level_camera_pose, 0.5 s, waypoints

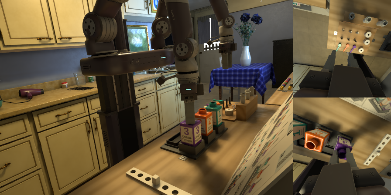R 119 226 596, 0 100 0, -18 0 -98, 26. L 422 119 1031, 0 100 -1, -67 -1 -74, 40. Base. Camera 347, -3 23 97, 99 11 0
R530557399500600500482500402026 L605530508500600499433499426040 B500500500

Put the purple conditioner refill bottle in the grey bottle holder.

R530557399500600500482500402040
